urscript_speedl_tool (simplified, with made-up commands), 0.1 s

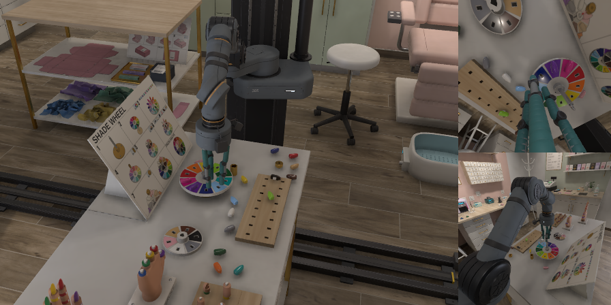R -37 896 1156, 0 100 0, -99 0 15, 32. Base. Camera 985, 1 57 82, 100 -1 0

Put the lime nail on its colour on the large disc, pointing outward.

speedl(in_tool([0.054, -0.265, 0.002, 0.00, 0.00, -1.47]), a=5)
rq_move(191)
set_base([0.000, 0.000, 0.00])
